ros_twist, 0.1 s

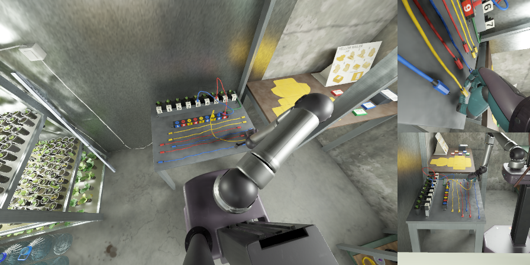R 391 -345 0, -6 -54 -84, 99 -12 0, 11, tips 17 28 106, 17 65 107, 7 43 74, -10 40 66, -21 39 59. Base. Head -12 58. Camera 8 137 855, 52 -11 -85, -21 -98 0

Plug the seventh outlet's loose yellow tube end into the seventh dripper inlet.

twist: {linear: {x: 0.000, y: 0.000, z: 0.000}, angular: {x: 0.00, y: 0.00, z: 0.00}}
gripper: {position: 0.010}
thumb: {thumb_x: 0.010, thumb_y: 0.024, thumb_z: -0.003}
index: {index_x: 0.007, index_y: -0.021, index_z: -0.004}
middle: {middle_x: 0.000, middle_y: 0.000, middle_z: 0.000}
ring: {ring_x: 0.000, ring_y: 0.000, ring_z: 0.000}
little: {little_x: 0.000, little_y: 0.000, little_z: 0.000}
cmd_vel: {linear: {x: 0.000, y: 0.000}, angular: {z: 0.00}}
head: {pan: 0.00, tilt: 0.00}
